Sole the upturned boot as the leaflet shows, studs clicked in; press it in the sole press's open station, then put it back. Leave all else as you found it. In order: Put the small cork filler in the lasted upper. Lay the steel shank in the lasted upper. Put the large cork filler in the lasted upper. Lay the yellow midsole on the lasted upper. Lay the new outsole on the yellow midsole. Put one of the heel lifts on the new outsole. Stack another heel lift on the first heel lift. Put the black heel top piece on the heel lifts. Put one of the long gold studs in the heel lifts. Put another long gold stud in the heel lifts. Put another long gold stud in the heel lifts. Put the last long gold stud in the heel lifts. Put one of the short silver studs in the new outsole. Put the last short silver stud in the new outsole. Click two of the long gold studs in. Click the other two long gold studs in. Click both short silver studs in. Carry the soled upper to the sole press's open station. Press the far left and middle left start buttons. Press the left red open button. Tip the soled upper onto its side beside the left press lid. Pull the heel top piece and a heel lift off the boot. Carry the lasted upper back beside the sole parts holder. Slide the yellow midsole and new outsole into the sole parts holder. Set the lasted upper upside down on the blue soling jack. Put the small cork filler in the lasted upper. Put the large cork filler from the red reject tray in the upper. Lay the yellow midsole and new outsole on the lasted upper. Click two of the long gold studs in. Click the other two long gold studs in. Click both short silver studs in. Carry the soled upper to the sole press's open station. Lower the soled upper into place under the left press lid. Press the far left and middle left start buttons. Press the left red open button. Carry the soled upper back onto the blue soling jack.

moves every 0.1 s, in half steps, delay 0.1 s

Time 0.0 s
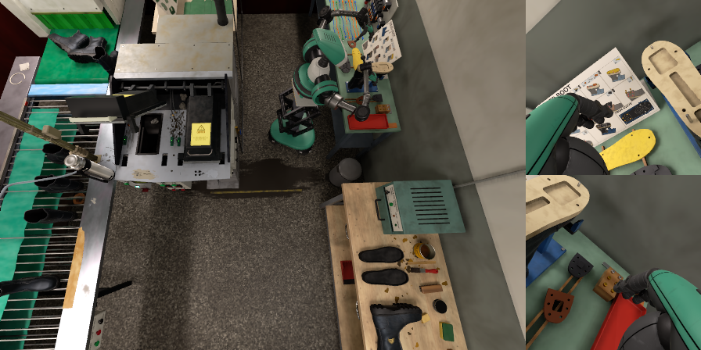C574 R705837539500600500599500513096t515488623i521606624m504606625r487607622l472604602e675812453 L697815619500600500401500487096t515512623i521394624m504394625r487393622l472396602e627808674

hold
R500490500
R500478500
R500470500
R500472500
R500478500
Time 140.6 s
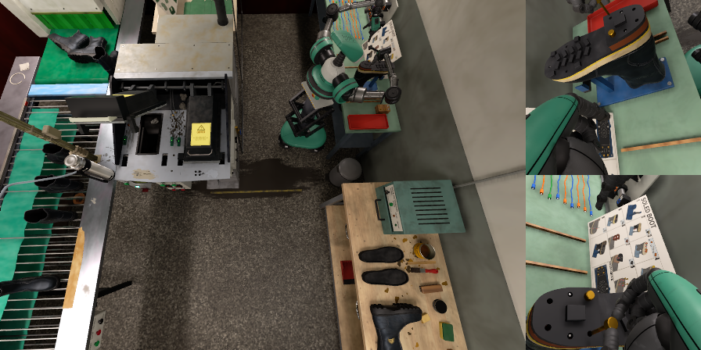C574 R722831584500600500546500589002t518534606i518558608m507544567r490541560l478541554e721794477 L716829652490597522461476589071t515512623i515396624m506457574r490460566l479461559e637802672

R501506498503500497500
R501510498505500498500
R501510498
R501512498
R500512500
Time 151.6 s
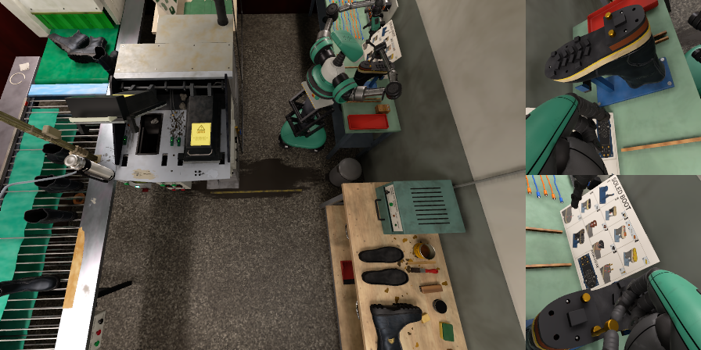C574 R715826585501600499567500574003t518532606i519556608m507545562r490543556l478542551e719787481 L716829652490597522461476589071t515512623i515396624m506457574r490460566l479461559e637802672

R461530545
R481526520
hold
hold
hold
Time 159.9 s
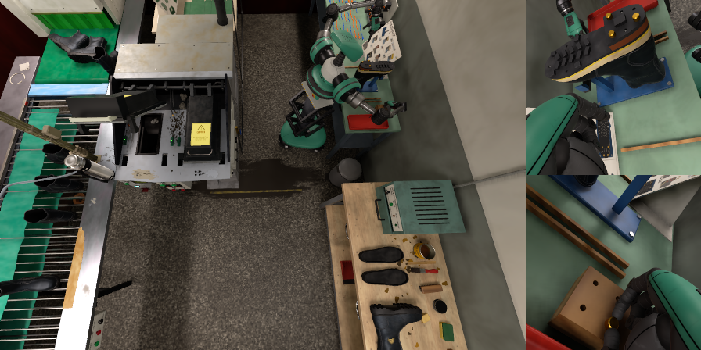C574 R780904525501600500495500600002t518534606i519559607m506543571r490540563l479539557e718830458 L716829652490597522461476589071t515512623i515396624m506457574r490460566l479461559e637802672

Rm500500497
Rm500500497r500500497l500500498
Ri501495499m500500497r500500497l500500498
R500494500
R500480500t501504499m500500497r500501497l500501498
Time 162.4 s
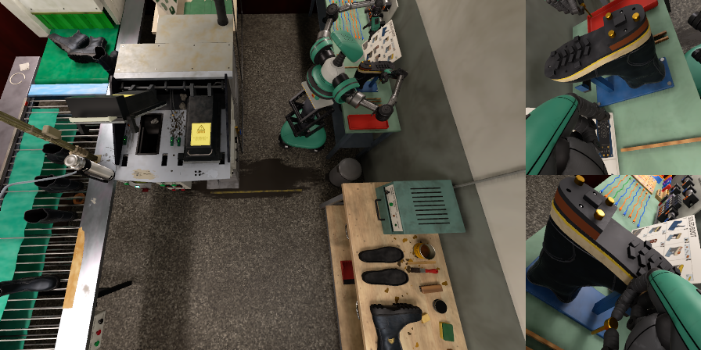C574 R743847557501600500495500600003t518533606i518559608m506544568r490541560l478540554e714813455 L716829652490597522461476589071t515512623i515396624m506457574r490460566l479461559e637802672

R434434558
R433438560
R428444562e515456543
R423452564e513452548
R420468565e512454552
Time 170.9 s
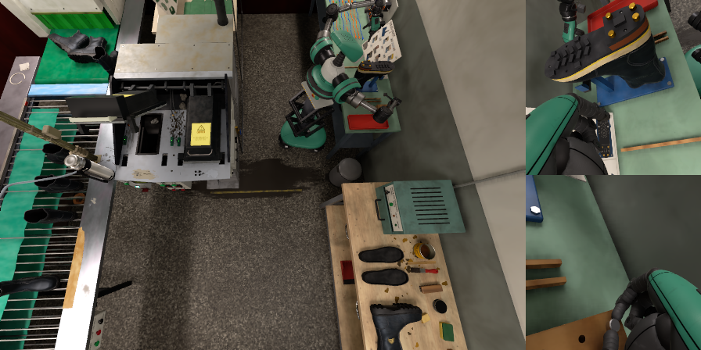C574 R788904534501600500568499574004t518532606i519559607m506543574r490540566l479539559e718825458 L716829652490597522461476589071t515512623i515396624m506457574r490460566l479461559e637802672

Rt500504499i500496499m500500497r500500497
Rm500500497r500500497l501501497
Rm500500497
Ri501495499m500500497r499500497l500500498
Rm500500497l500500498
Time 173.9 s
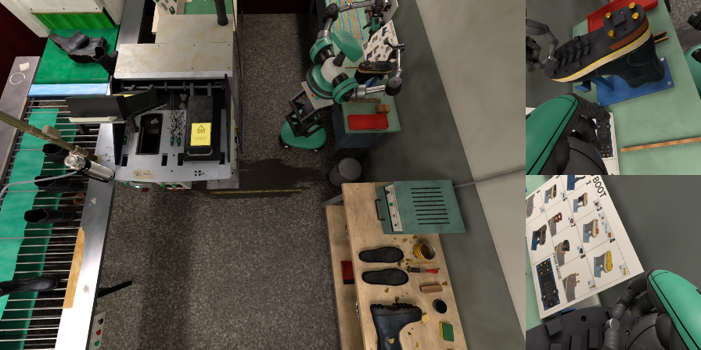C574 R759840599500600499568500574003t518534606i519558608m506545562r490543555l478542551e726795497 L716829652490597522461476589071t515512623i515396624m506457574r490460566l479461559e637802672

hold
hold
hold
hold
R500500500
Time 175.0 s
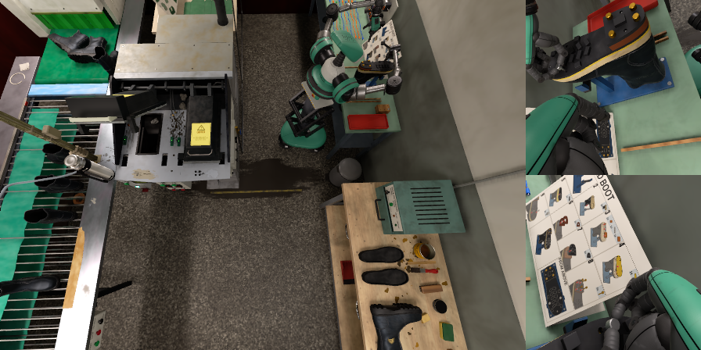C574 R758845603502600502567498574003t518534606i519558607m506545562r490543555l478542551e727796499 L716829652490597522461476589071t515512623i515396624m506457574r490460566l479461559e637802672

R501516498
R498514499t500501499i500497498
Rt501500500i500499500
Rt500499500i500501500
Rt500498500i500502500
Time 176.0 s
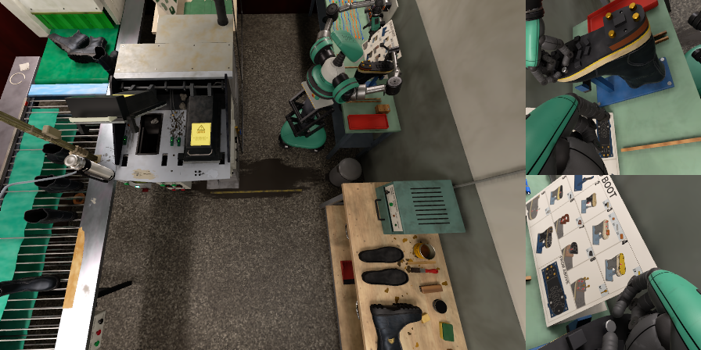C574 R758847603502600502567497574010t518529606i518564608m506545565r490542557l478541552e728797498 L716829652490597522461476589071t515512623i515396624m506457574r490460566l479461559e637802672

Rm500499507r500499504l500499504
Rm500500505l500500503
Rr500500502l500500502
Rr500500502
Rr500500502
Rr500500502l501500501
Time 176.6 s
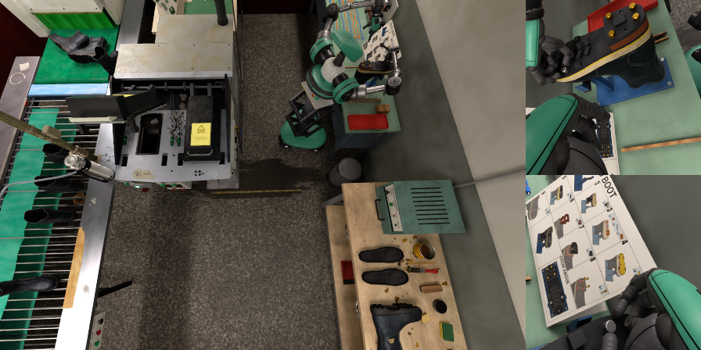C574 R758847603502600502567497574011t518528606i518566608m506543574r490541564l478540558e728797498 L716829652490597522461476589071t515512623i515396624m506457574r490460566l479461559e637802672

hold
R501484496
R501458492r500499501l500499501e491478496
R497446471t500499500i500501500e489480474
R490458434e486488438
R492484402
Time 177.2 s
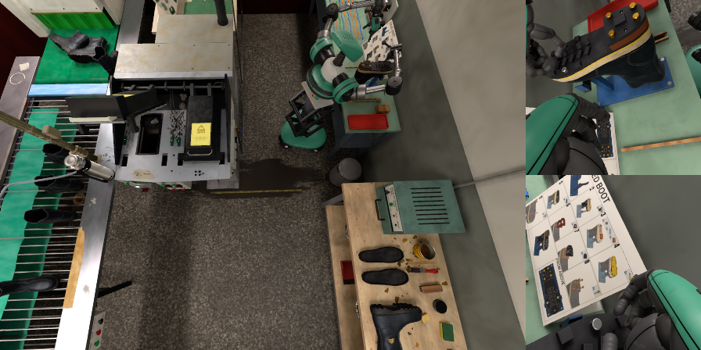C574 R757840599502600502567497574012t518528606i518566608m506544574r490540566l478539560e726794496 L716829652490597522461476589071t515512623i515396624m506457574r490460566l479461559e637802672

R498506387
R509530390497500501500
R521548399e478540414
R530560409e478542427
R536568415499500502500e476542435
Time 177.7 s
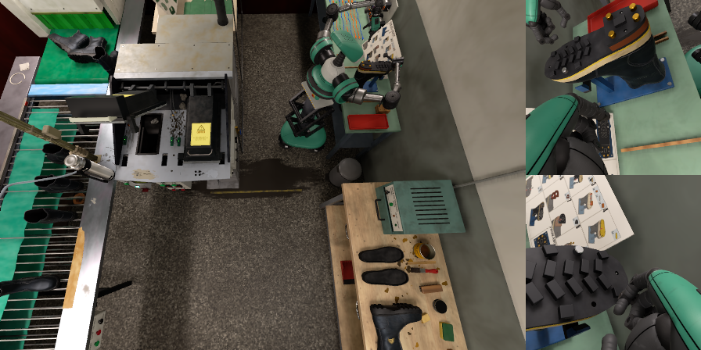C574 R760845572502600502567497574013t518527606i518567608m506544574r490540566l478539560e722800472 L716829652490597522461476589071t515512623i515396624m506457574r490460566l479461559e637802672

R541572419
R544574421
R546576423
R546576423497500501500
R545576425
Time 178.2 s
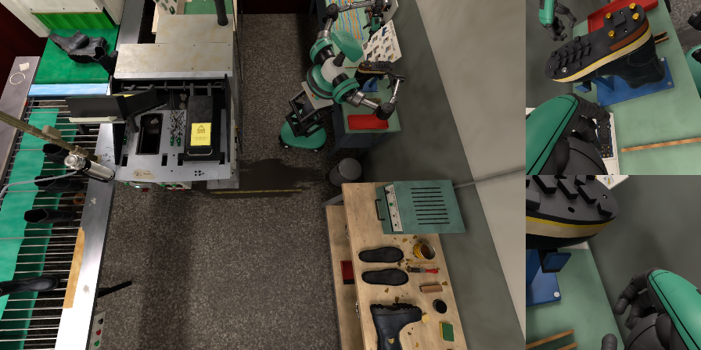C574 R771864552501600501567498574013t518527606i518567608m506544574r490540566l478539560e716812458 L716829652490597522461476589071t515512623i515396624m506457574r490460566l479461559e637802672

R545574425e484524476
R545574425
R546574423
R541574430
R534572440
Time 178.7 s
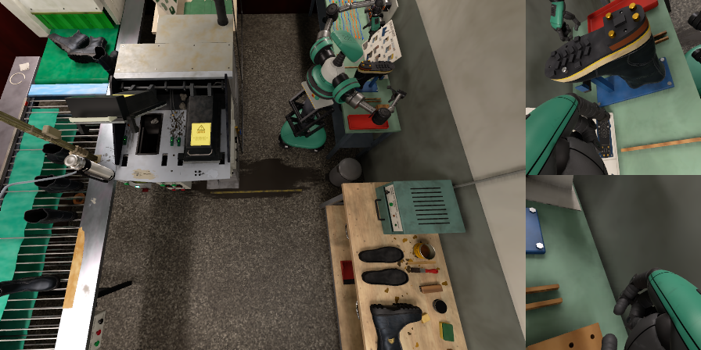C574 R783884533500600501567499574013t518527606i518567608m506544574r490540566l478539560e712819452 L716829652490597522461476589071t515512623i515396624m506457574r490460566l479461559e637802672

R525566458
R514560475
R506544491498500499500
hold
hold
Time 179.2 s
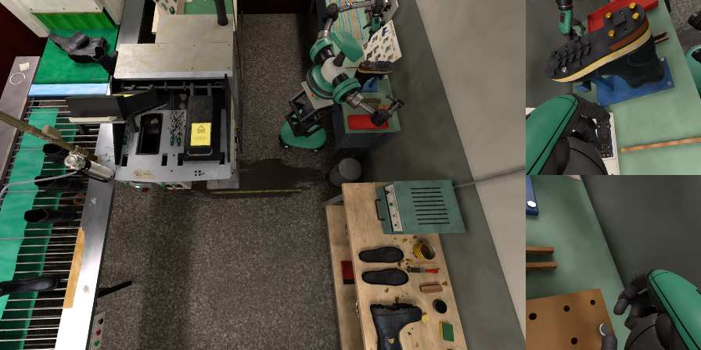C574 R788899525501600500567500574013t518527606i518567608m506544574r490540566l478539560e713824452 L716829652490597522461476589071t515512623i515396624m506457574r490460566l479461559e637802672

R498498499
R498500499
hold
hold
R501512498
R503524499
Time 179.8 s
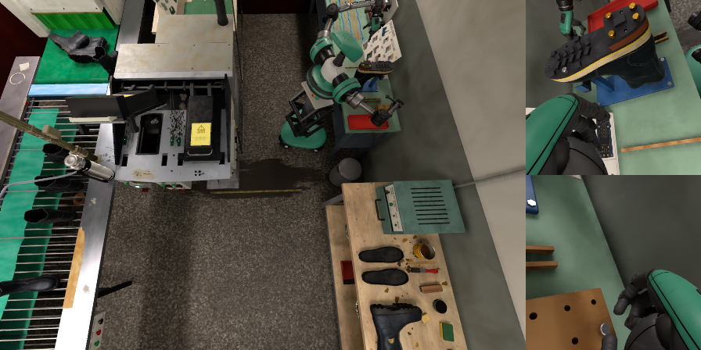C574 R788899525501600500567500574013t518527606i518567608m506544574r490540566l478539560e713824452 L716829652490597522461476589071t515512623i515396624m506457574r490460566l479461559e637802672

R503530499e509500510
R501526498502502501500
R501516498
R498508499500500500500
R498504499
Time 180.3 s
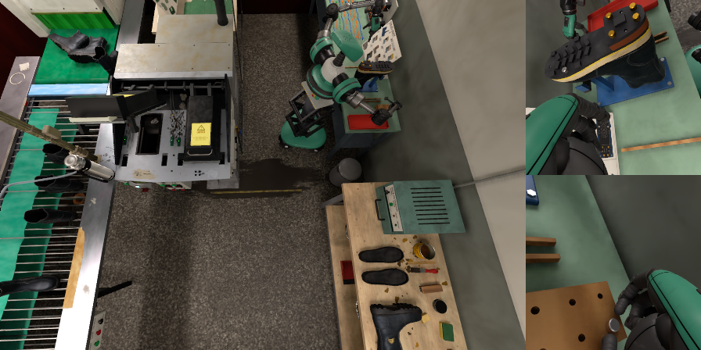C574 R789904525500600501568499574012t518527606i518566607m506544574r490540566l478539560e714824454 L716829652490597522461476589071t515512623i515396624m506457574r490460566l479461559e637802672

Rt500503501i500498501
Rt500505501i500496501
Ri500496501
Rt500503500i500495501
Ri501495500
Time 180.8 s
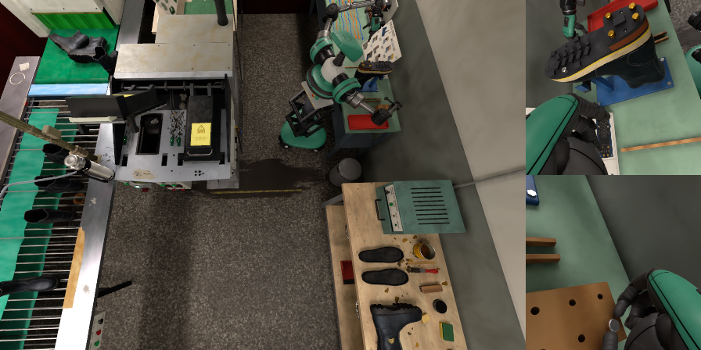C574 R789904525501600501567499574007t518531607i518563608m506544574r490540566l478539560e714824454 L716829652490597522461476589071t515512623i515396624m506457574r490460566l479461559e637802672

Rt500502499i501495500
Rt500502500i501495500
Rt500499500i500499500
Rt500501499i500498499m500500499r500501499l501501499
Rt501504497i501496497m500500497r500500497l501500497
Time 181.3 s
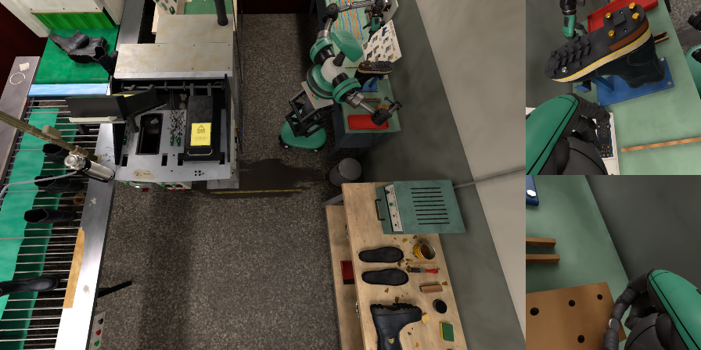C574 R789904525501600501567499574004t517532607i519559608m506544574r490540566l478539560e714824454 L716829652490597522461476589071t515512623i515396624m506457574r490460566l479461559e637802672

Rl501500497
Rt501505498i501495498m500500497r500500497l501500497
Rt500504499i500495499m500500497r500500497l501500497
Rm500500497r500500497
Rm500500497r500500497l500500498
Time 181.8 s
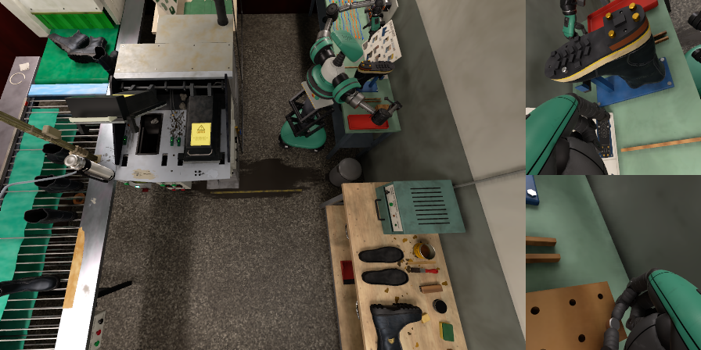C574 R789904525501600501567499574002t518534606i518558607m507544569r490540561l479539555e714824454 L716829652490597522461476589071t515512623i515396624m506457574r490460566l479461559e637802672

Rm500500497r500500497l500500498
R499496497
R499484497m500500497r500501498l500501498
R500470500
R500460500
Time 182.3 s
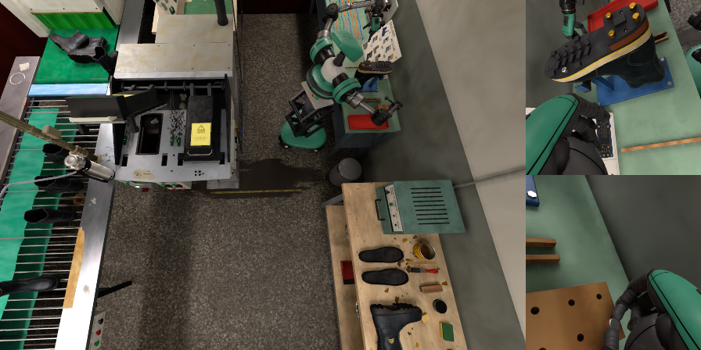C574 R789903525500600500567499574002t518534606i518558608m507544565r491540558l479540552e714824454 L716829652490597522461476589071t515512623i515396624m506457574r490460566l479461559e637802672

R496446509m500501498r499501499l500501499
R489432522
R483420536
R476416549r500502499l500501499
R473414556e504470506
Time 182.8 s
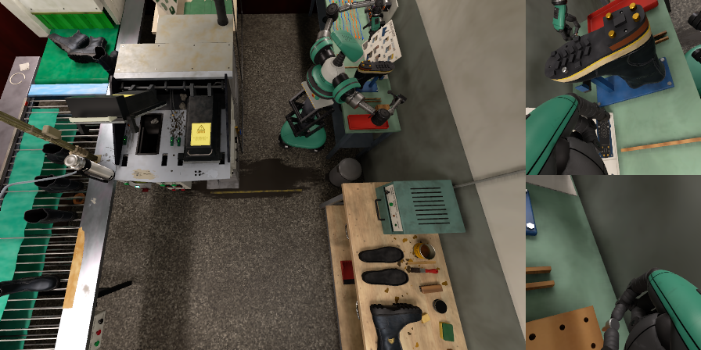C574 R786886530501600500567499574003t518534606i518558608m507545562r490541557l478541551e712821452 L716829652490597522461476589071t515512623i515396624m506457574r490460566l479461559e637802672

R473412558
R473412558
R470414559
R471416562
R470420565e516460530
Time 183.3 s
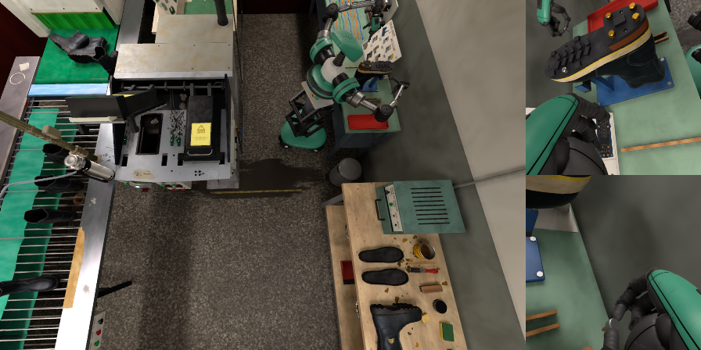C574 R779864545501600500567499574003t518534606i518558608m507545562r490543556l478542550e714814455 L716829652490597522461476589071t515512623i515396624m506457574r490460566l479461559e637802672

R466426570
R463432576
R459442581
R458452584
R456460588e519460559
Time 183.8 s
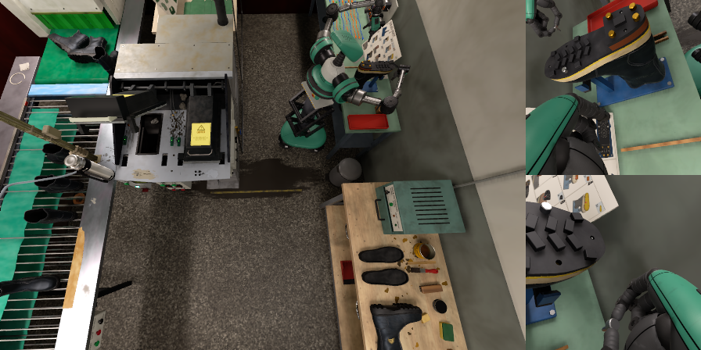C574 R769847564500600500567500574003t518534606i518558608m507545562r490543556l478542550e719805465 L716829652490597522461476589071t515512623i515396624m506457574r490460566l479461559e637802672

R458466589e516456567
R464482574e514470557
R475504552
R485514526
R494510509
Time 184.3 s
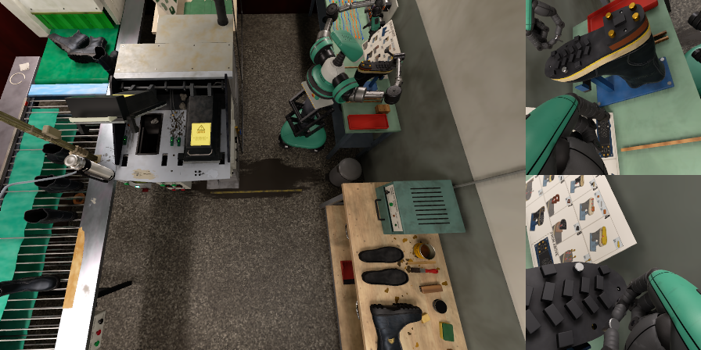C574 R760843582500600500567500574003t518534606i518558608m507545562r490543556l478542550e723797479 L716829652490597522461476589071t515512623i515396624m506457574r490460566l479461559e637802672

hold
hold
R500498500
hold
R499500502501500498500
R499502502503500497500
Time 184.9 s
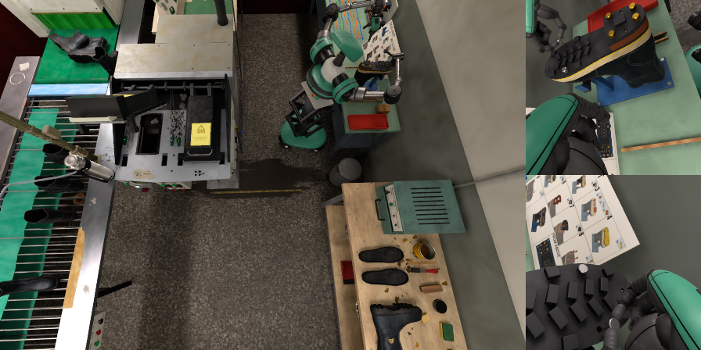C574 R760844583500600500567500574003t518534606i518558608m507545562r490543556l478542550e724797480 L716829652490597522461476589071t515512623i515396624m506457574r490460566l479461559e637802672

R500506500503500497500
R500510500
R500516500
R500518500t500503499
R498512499t500501499i500498499
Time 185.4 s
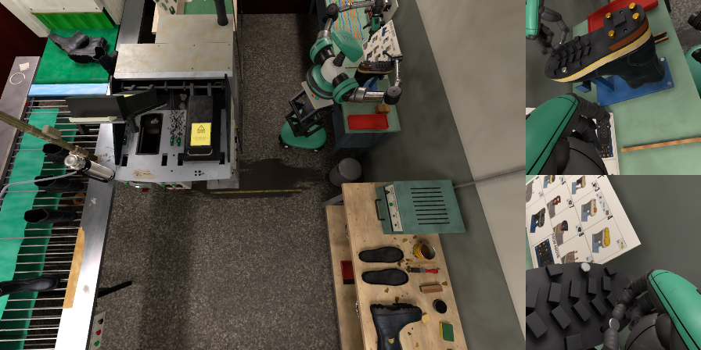C574 R760846583502600502567497574003t518534606i518558608m507545562r490543556l478542550e724798480 L716829652490597522461476589071t515512623i515396624m506457574r490460566l479461559e637802672

R498504499t500499500i500501500
hold
Rt500498500i500502500
Rt500497500i500502499
Rt500495500i499506499m500500501r500500501l500500501
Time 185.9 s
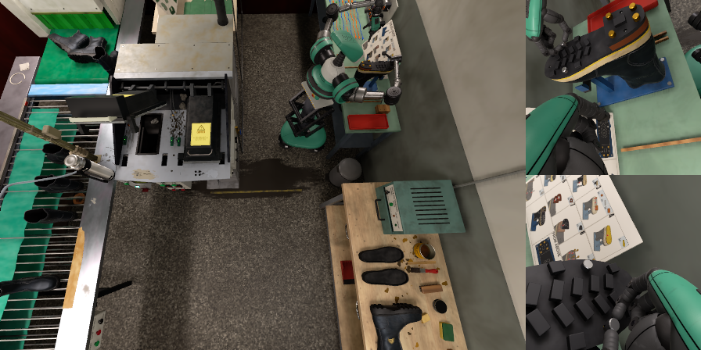C574 R759847583502600502567497574005t518532606i518560608m507545562r490543556l478542550e724799479 L716829652490597522461476589071t515512623i515396624m506457574r490460566l479461559e637802672

Ri499505500m500499506r500498504l500499503
Rt500499500m500500507r500499503l501497504
Rm500500506r500498506l500499504
Rm500500506l500499502
Rr500500504l500500502
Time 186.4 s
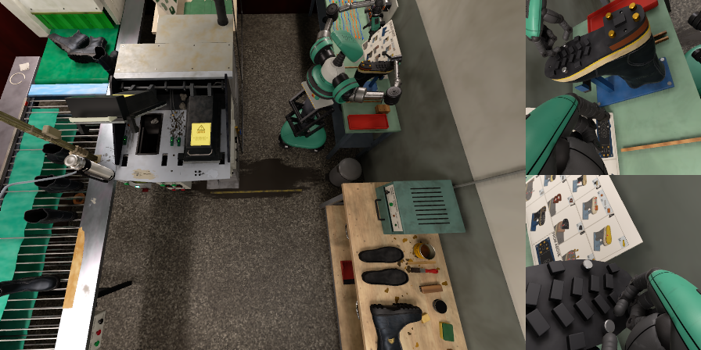C574 R760847583502600502567497574011t518528606i517565608m507544570r490541561l478540555e724799479 L716829652490597522461476589071t515512623i515396624m506457574r490460566l479461559e637802672

Rm500499503r500500502
Rm500500502r500500502l501500502
Rr500500502
Rr500500502l500500502
Rl500500502
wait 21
R500480500 L498498471
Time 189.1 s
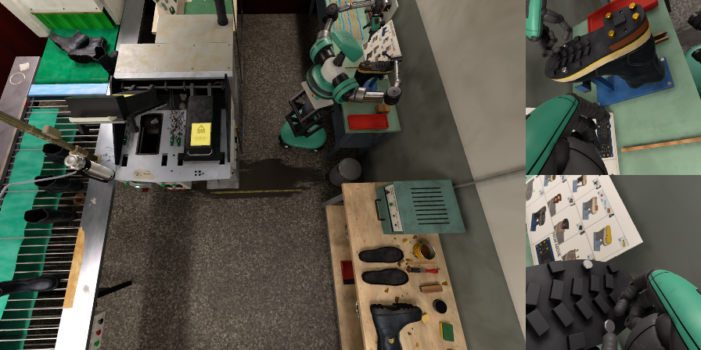C574 R760847583502600502567497574011t518529606i517566608m507544574r490540566l478539559e724799479 L716829652490597522461476589071t515512623i515396624m506457574r490460566l479461559e637802672

R496462499t499497500i499503500 L498496441
R486452497498496499500t499491501i499508500 L496494412
R474456494497494501500t498487503i498513501 L495494399
R460466493495490502500t497484509i498516509e490482494 L493494392e516480487
R447476492493488506500t498485514i499517517e488484491 L493496392e519476484
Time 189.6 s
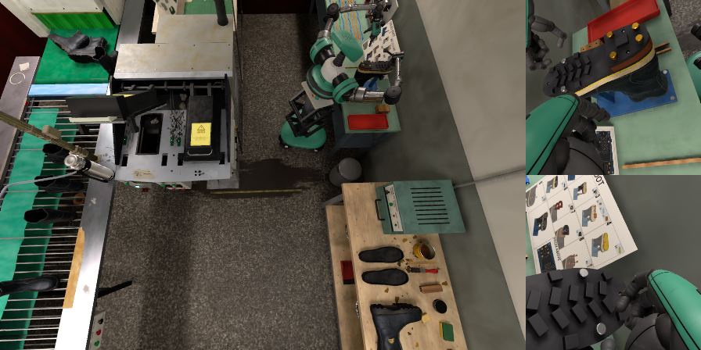C574 R756838582502600501565498576026t516518608i516576609m507544574r490540566l478539559e723796478 L715828634490597522461476589071t515512623i515396624m506457574r490460566l479461559e640800670

R439482491493486506500t500484514i500514514e489488489 L493496394e524476482
R437486490493486506500t501482509i500514507e492494488 L494498401e527482481
R440486489493484506500t501483503i500512501e491492490 L495508425e520490487
R440488489493484506500t500489499i500511499 L497524454e513500494
R439486491493486506500 L499520480
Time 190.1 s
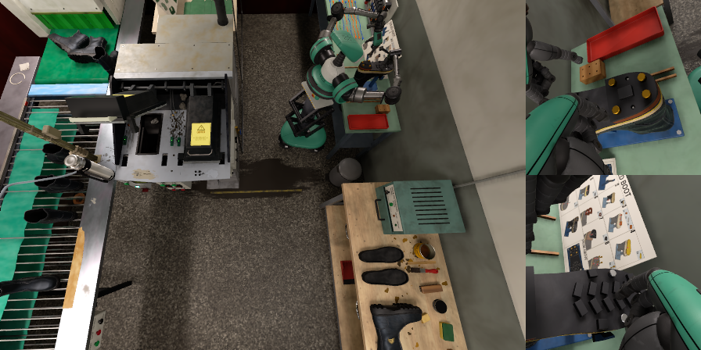C574 R742835579498600495556505583063t516494625i515600625m507544574r490540566l478539559e721794476 L714828611490597522461475589071t515512623i515396624m506457574r490460566l479461559e645796666

R436486492491486505500t499497499
R437488490491486505500
R437488490491484505500
R439486491491484505500
R439486491492486503500
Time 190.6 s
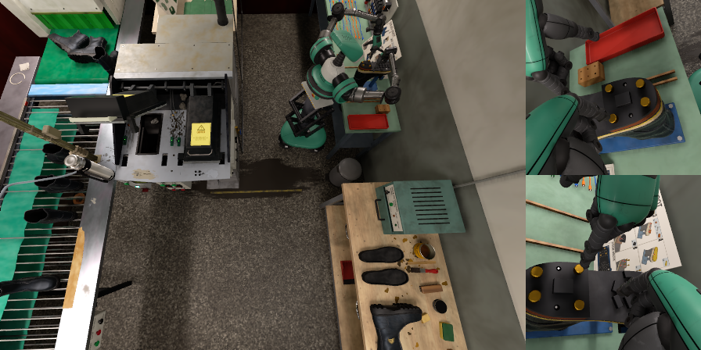C574 R726832576495599488544513589071t515487623i515604624m507544574r490540566l478539559e719791475 L714831609490597522461476589071t515512623i515396624m506457574r490460566l479461559e646796666

R437486490492486503500
R437488490492486503500e492484503
R437490490491486505500e492484503
R442492490493486506500e493486506
R455506493494490504500
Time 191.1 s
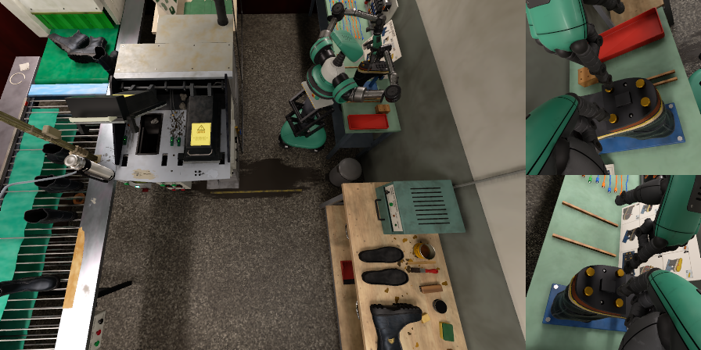C574 R710829573494598480533521592071t515487623i515604624m507544574r490540566l478539559e717788476 L714831609490597522461476589071t515512623i515396624m506457574r490460566l479461559e646796666

R474516496497494501500
R488518497
hold
R500500500499500502500
hold
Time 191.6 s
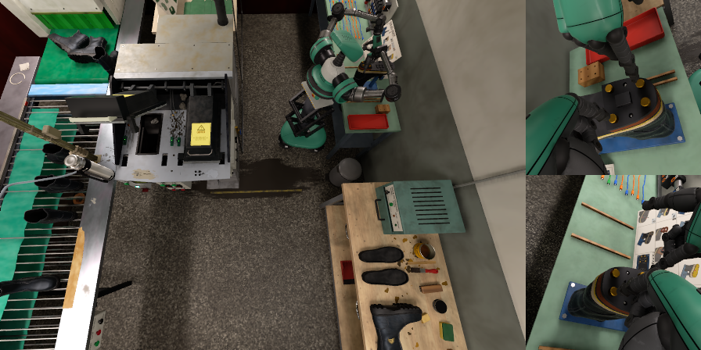C574 R703831572494597477527523593071t515487623i515604624m507544574r490540566l478539559e717788476 L714831609490597522461476589071t515512623i515396624m506457574r490460566l479461559e646796666

R500500500
hold
R500504500 L500504500
R501512503 L502514501501502498500
R501520503 L501522503
R499522502 L501520503
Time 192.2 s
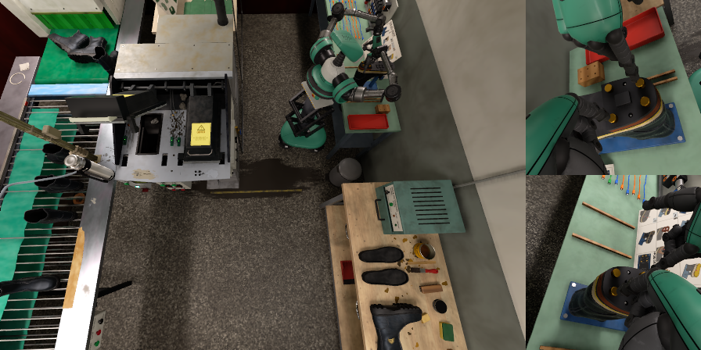C574 R704832572493597477527524593071t515487623i515604624m507544574r490540566l478539559e718788477 L714832609490597522461476589071t515512623i515396624m506457574r490460566l479461559e646796667

R500516500 L502516501
R501514498 L500514500
R501516498i501502499 L500520500
R500514500496498500500 L502530501
R502514501i502503499 L504536501i501497499
